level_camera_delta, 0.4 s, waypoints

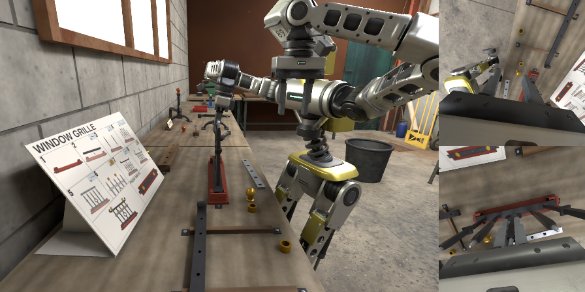R -11 199 851, -20 98 -1, -4 0 100, 12. L 180 87 578, 0 100 -1, -100 0 -4, 46. Base. Camera 408, 0 30 95, 100 -1 0

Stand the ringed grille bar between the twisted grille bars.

R500510500500500500488 L500500500
